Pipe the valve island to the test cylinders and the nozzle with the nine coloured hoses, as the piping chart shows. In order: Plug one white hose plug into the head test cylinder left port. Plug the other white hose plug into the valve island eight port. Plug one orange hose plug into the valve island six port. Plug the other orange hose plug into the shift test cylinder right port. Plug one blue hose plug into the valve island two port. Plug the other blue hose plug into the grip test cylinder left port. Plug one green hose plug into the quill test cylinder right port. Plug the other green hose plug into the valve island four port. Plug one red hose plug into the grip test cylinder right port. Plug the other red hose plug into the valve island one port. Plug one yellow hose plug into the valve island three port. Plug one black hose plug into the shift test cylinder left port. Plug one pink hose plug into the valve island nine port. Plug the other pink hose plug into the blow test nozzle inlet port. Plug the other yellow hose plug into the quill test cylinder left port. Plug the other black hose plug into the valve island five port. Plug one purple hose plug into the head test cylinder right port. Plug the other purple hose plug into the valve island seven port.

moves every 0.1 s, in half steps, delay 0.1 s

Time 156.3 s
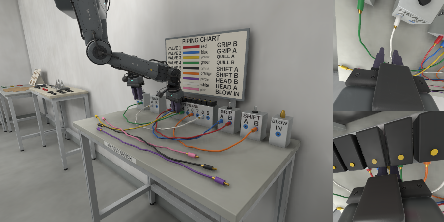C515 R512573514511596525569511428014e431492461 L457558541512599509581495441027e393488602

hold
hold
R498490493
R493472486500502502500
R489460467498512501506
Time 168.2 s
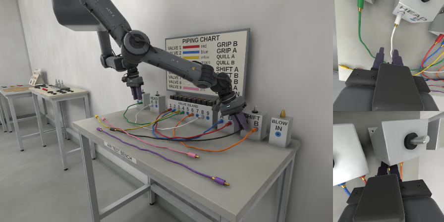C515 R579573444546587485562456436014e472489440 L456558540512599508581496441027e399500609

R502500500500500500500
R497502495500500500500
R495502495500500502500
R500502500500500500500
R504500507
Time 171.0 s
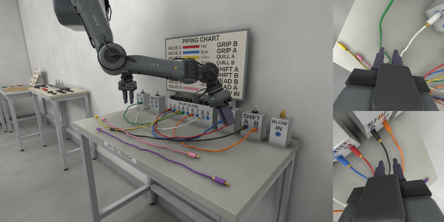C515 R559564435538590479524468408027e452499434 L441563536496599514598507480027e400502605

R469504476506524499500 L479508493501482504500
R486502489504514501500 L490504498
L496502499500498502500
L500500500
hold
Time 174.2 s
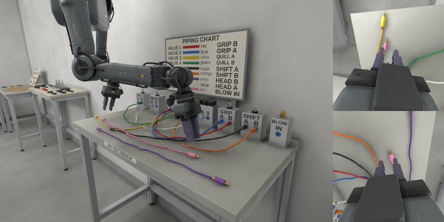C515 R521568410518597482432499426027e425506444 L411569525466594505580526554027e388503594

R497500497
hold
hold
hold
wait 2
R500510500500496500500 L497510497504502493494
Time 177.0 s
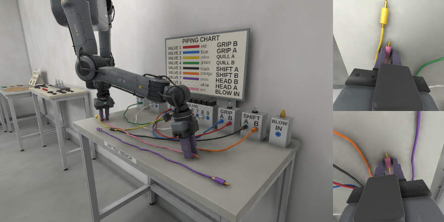C515 R519583408519597485438500421027e427507446 L408583522487597520584500554021e399506589

hold
hold
hold
hold
hold
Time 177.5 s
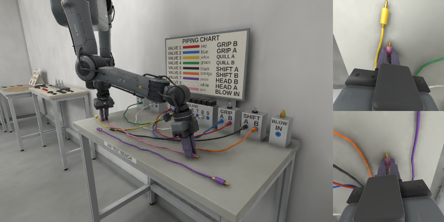C515 R519583408519597485438500422014e427507446 L408583522487597520584500554014e399506589

hold
R500488500 L500484498496500501500
R500476500 L499468496489498504500
R500468500496494499500 L500460492478498507500
R500466500494486501500 L499456487467496511500
R505460497492480500500 L509454488465498508500
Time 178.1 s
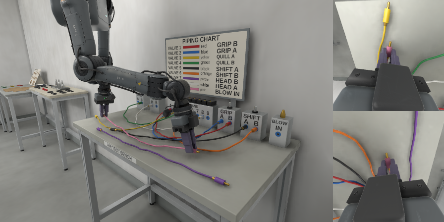C515 R520578408520597484441499420014e425507446 L408576521483598507583511554014e394505593

R517446498490474500500 L530450485468504503500
R537440501488470499500 L561450476479514495500
R555446501485468501500 L592460467493524486500
R567454504485466501500 L616468462501532480500
R573462505486464499500 L621470459503532478500
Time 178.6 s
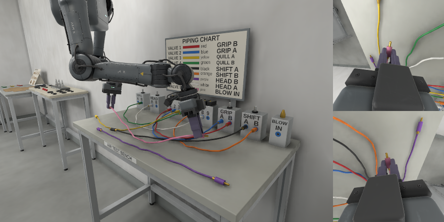C515 R528564408525594478465488407014e425506439 L424564514486599491590516540014e383502592

R571468505486464499500 L615472458505532479500
R571470505486466499500 L616472460505532479500
R573468505486466499500 L619472458503532478500
R572468507488466499500 L617472458503532478500
R572468507488466499500 L617470458503532478500
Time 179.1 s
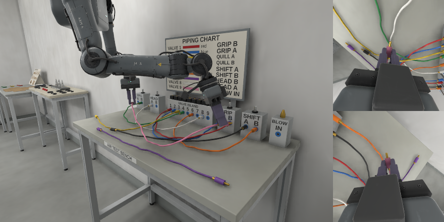C515 R548555410533591475497475403014e438502431 L456556503505600497599495510014e413507583

R573468505486464499500 L619470458504532476500
R572468507486464499500 L617470458504532476500
R572468507486466499500 L617470456503534478500
R572468507486466499500 L617470456503534478500
R571468505486466499500 L617470458503532478500
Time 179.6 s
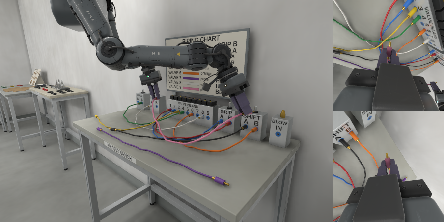C515 R569546412542588476528462412014e454494427 L489548491525597496594475478014e430504570

R570468507486466499500 L617470458504532476500
R570468508486466499500 L617468456504532476500
R568470508488468499500 L617468456501532478500e550470465
R560474508488472499500 L615470456501532478500e559464475
R549480510490478500500 L606472462503530478500e559462477
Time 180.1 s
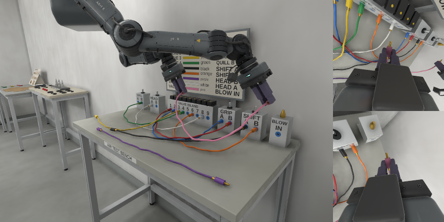C515 R588538413550584479553451431014e470483426 L522539478543590490576458450014e443497557

R538486513494486501500 L587478471502526484500e546466478
R529492515498492500500 L567484487500518490500
R523496518 L548492507499508494500
R513500513 L529500517
L512502511
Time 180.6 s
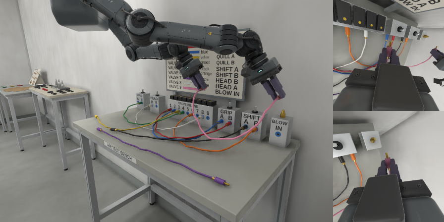C515 R597535417552583481560449438014e479474429 L542535474550585483561452437014e455489552

hold
hold
hold
hold
hold
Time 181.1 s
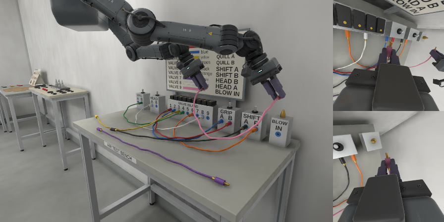C515 R597535418552583481559449438014e480474430 L542535475550585483561451437014e455489553

R500508500e500508500 L500508500e500508500
R500520500e500522500 L500522500e500522500
R500534500e500534500 L500534500e500534500
R500544500e501540502 L500544500e500540500
R502552500e503540503 L500552500e500542500
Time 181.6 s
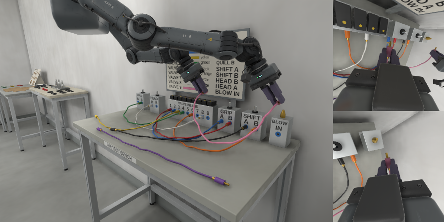C515 R597541417552583481560449438014e480478430 L542541475550585483561451437014e455493553

R502550500e501540502 L500550500e500542500
R500544500e500542500 L500542500e500542500
R500538500e498542500 L500538500e500542500
R500538500e498542500 L500540500e500540500
R500540500e500540500 L500540500e500540500
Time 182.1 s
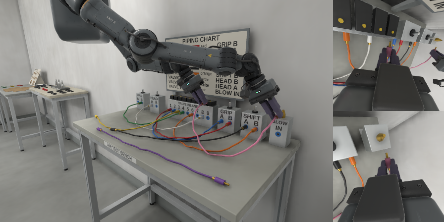C515 R598554417552583481559449438014e481489430 L542554475550585483561451437014e455505553

R500540500e500540500 L500540500e500540500
R500540500e500540500 L500540500e500540500
R500538500e499540498 L500538500e500540500
R500538500e499542498 L500538500e500540500
R500540498e500542500 L500540500e500542500
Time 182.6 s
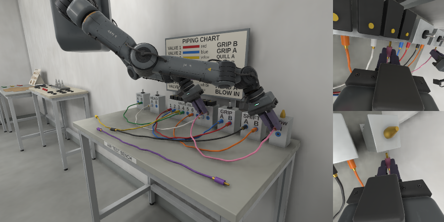C515 R598565418552583481559448438014e481500430 L542565475550585483561451437014e455516553

R500538500e498542500 L500538500e500542500
R500528500e497544497 L500528500e500540500
R500516500e497528497 L500516500e500526500
R500506500
hold
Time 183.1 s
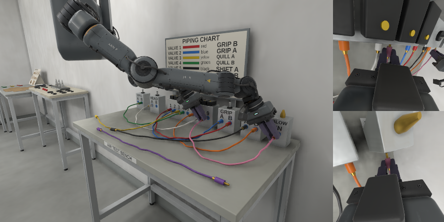C515 R597572418552583481559449438014e480511430 L542572475550585483561451437014e455526553

hold
hold
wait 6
L500500498
hold
hold
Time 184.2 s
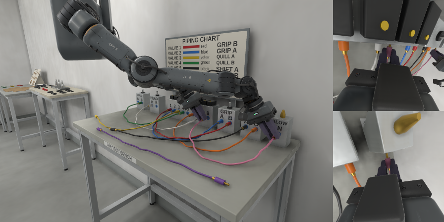C515 R597572418552583481559449438014e480511430 L542572475550585483561451437014e455526553

hold
R505500505 L503500503
R508500510500498500500 L507502506
R511500513 L510502511
R511500513 L509500513
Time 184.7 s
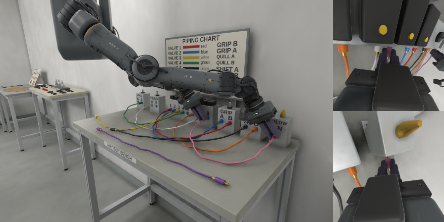C515 R599573419552583481560449439014e481510431 L543573476550585483561451437014e455526553

R510498511500500498500 L511500513
R511498513 L515498516502498499500
R511498513
hold
hold
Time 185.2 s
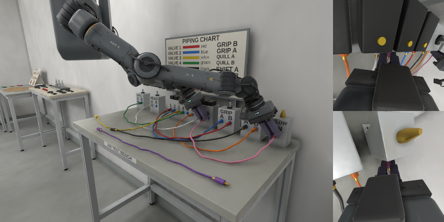C515 R600573420552583481560448439014e483508433 L544573477550585482561452437014e456526553

R514496518500498498500 L514500518502496499500
R517494525503496497500 L519500525
R525492535503494495500 L527502535505496497500
R529490542504494493500 L533502541505494497500
R529490542 L535502543
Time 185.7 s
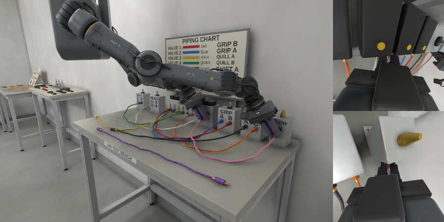C515 R600573421553583481560448439014e485507434 L545573477550585483561452437014e456526554

R530490540505494495500
hold
L530502538
hold
hold
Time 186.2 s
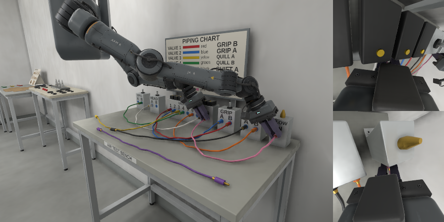C515 R601573422553583481560448439014e486505436 L546573478549585482561451437014e456526554

R512496519502498499500 L514500518505496497500
R500500502500500500500 L501500502502500499500
R497502495500500500500 L497500495
R499502498 L497500497500500498500
R504500507502498500500 L502500507500498500500
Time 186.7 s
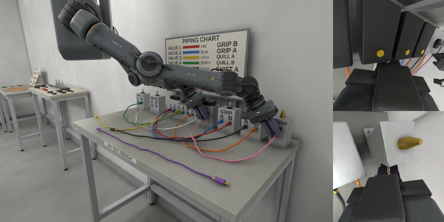C515 R601573422552583480560448439014e484507434 L546573478549585482561451437014e456526553

R509498514502498499500 L509500514502498499500
R507498512 L506500510502498499500
R503500505 L503500505
R501500502500500500500 L501500502
hold
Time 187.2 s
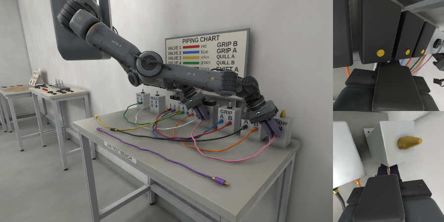C515 R601573422552583481560448439014e484507434 L546573478550585482561451437014e456526553

hold
L509500513502498500500
L516500520502496499500
L519500523
L517500523
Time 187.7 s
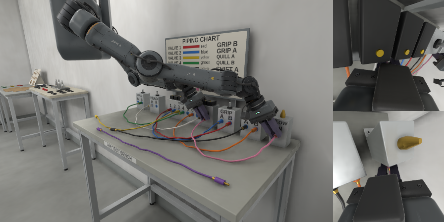C515 R601573422553583481559448439014e485507434 L546573478549585482561452437014e456526553

L511500513502496499500
L503500505502498499500
L503500503
L503500503
hold
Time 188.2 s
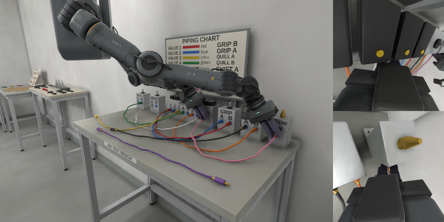C515 R601573422552583480559448439014e484507434 L546573478549585482561452437014e455526553

hold
R501500502500498500510 L503500503500500498510
R501500502500498500505 L503500503500500498505
hold
hold
hold
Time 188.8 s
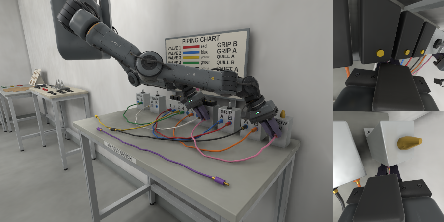C515 R601573422552583481560448439019e484507434 L546573478549585482561451437017e455526553

hold
R496494499 L496494501
R489484502 L489484502
R485480505 L485478503
R486480505 L485478505
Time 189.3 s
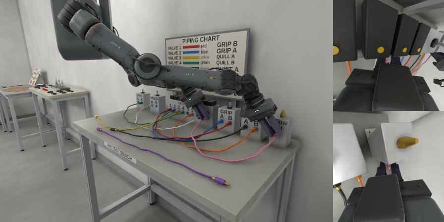C515 R600570422552583481560448439019e483509433 L545570479550585483561451437019e455527554

R491484504 L490484506
hold
hold
hold
hold
R500496500 L500496500e505494503
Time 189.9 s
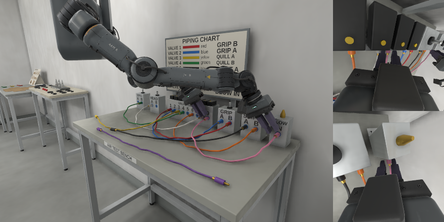C515 R598568423552583481560448439019e480512431 L543568480550585483561451437019e454528555

R500486500e500486502 L500486500e505484503
R500472500e500472502 L500472500e502470500
R500460500e500460500 L500460500e500460498
R500450500e500456498 L500450500e500456498
R500448500e500456498 L500448500e500456498
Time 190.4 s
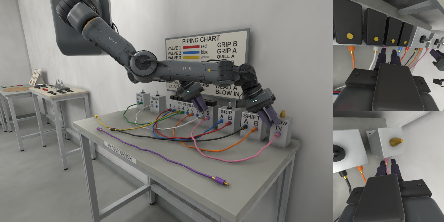C515 R598560423552583481560448439019e480506431 L543560480550585483561451437019e455522556

R500452500e500456500 L500454500e500456498
R500456500e502456500 L500456500e500456498
R500456500e502458500 L500456500e500458498
R500456500e500458500 L500458500e502458500
R500458500e500458500 L500460500e502458500
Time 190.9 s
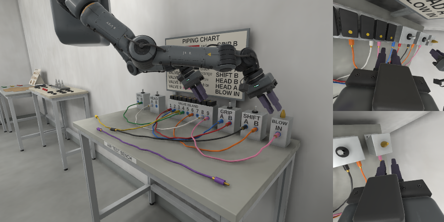C515 R598547423552583481560448439019e480494431 L543547480550585483561451437019e454510556

R500460500e502458500 L500460500e500458498
R500464500e502458500 L500464500e500458498
R500474500e501460502 L500474500e500460500
R500488500 L500488500e500478500
hold
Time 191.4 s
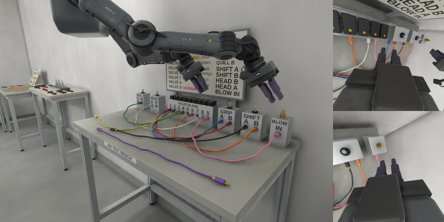C515 R598538423553583481560448439019e480482431 L543538480550585483561451437019e455498556

hold
L500496500
hold
R500500500500500500508 L498500501500500500540
R497504497 L484504506501496502540
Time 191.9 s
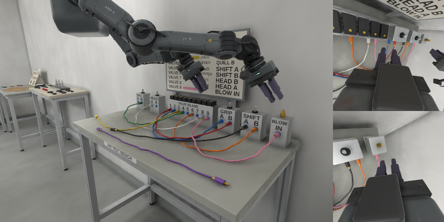C515 R598538423552583481560448439019e480482431 L543538480550585482561451437019e454498556

R493508494 L468508513501492506540
R488514489 L443514523502486511540
R487520487 L418520534503478515540
R481526483500502500500 L400524540502474517540
R476532480 L391526544502472517530
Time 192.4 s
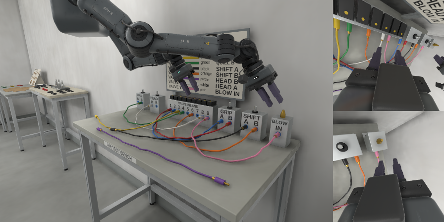C515 R596541420552583481560448439027e478484430 L528541486544589490573458446047e448503560

R473536475 L386528547504470519500
R472540473 L386528547504470519500
R474536473 L386526545504472519500
R475534476 L386526545504472519500
R480528479 L391526542504472519500
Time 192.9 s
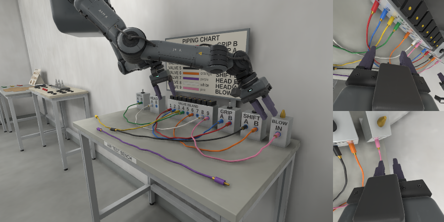C515 R588551414552583480559448439027e472488426 L497549499529596502591474467070e436510573

R483524484 L402524538502476517500e457512535
R488516489 L427516530503482513500e465508527
R491510494 L452510519502488509500e478504515
R497504495 L477506509501492504500
hold
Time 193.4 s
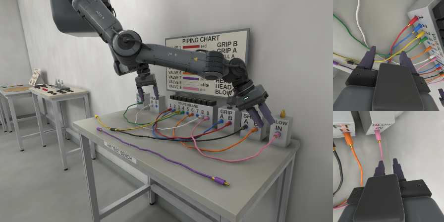C515 R585556410552583480559448439027e468490424 L476553506516598507597485483070e427512581

L500500500
hold
hold
L502500500 B499499500
R502500500500502500500 L505500503500502500500 B498498501
R504500499 L507500504 B496497503
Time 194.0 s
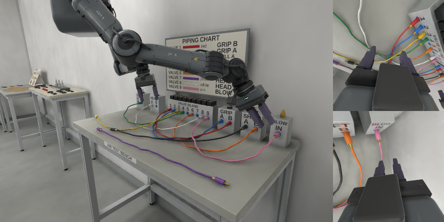C515 R585556410552583480559448439027e468491423 L476553507516598508598485484070e427512581

R506500501 L511500507 B494496504
R506500499500502500500 L513500507500502500500 B493495505
R507500498 L515500506 B492493506
R509498498500504500500 L519500509500502500500 B490492507
R509498498 L519500509500504500500 B489492507
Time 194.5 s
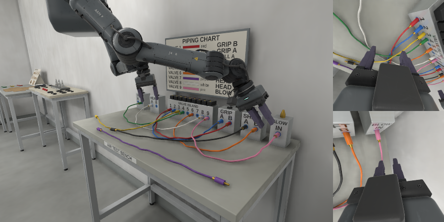C515 R585556410552583480559448439027e469489423 L477553507516598508598485484070e422512579

R508502500500502500500 L518500510500504500500 B488492508
R511500498500504500500 L522500511500504500500 B488491508
R511498496 L522500511 B488490509
R511500496500504500500 L522500509500502500500 B488490509
R510500500 L520500509500504500500 B489491508
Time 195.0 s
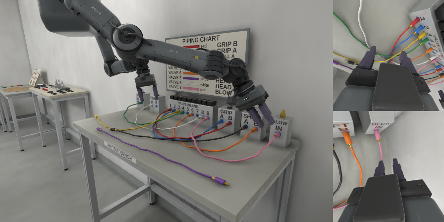C515 R585556409552583480559448438027e469486422 L476553507516598508598486484070e414512573

R510500502500502500500 L520500511 B489492507
R508500500500504500500 L520498511500502500500 B490492507
R507500498 L517498508500504500500 B491493507
R507500498500502500500 L515500508 B492494506
R508498500 L511500507 B493495504
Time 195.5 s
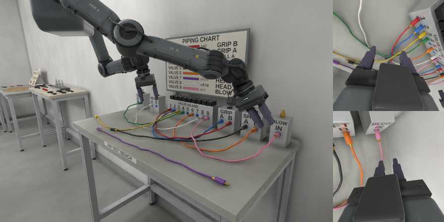C515 R585556410552583480559448438027e470483421 L476553506516598508598486484070e407512567

L509500504 B495496503
hold
L503500503500502498500 B499499501
R501500502500502500500 L501500502
L498500500500500500500
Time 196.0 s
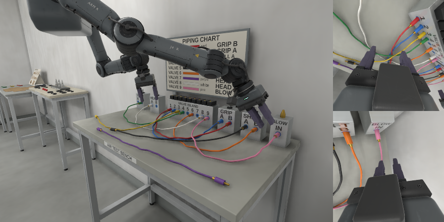C515 R585556410552583481559448439027e470482421 L476553507516598508598485484070e404512565

hold
hold
hold
L482504506500496502500
L461508515501490506500
L436516526502484511500
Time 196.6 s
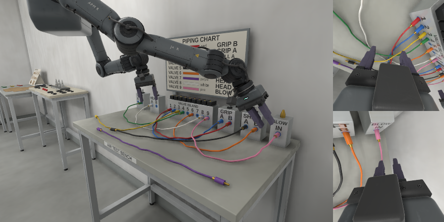C515 R585556410552583480559448438027e470482421 L474554507516598508598486485070e403513566

L414520533503478515500
L396524539502474517500
L389526543502474517500
L386526545504472519500
L387526543504472519500
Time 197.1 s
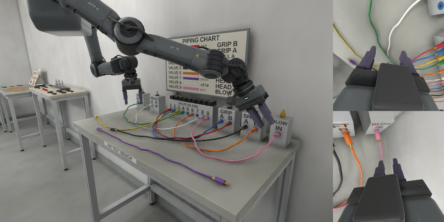C515 R584556410552583480559448438027e470482421 L450559516500599511600499506070e390513576

L387526541504472519500
L385524542504472519500
L387522543502472519500
L387520541502472519500
L395516537504474517500
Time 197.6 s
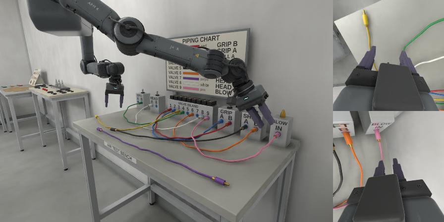C515 R584556410552583480559448438027e470482421 L418566528479597510593516533070e368509586

L408512533503478515500
L434508525502484511500
L457506515502490509500
L482502506
hold
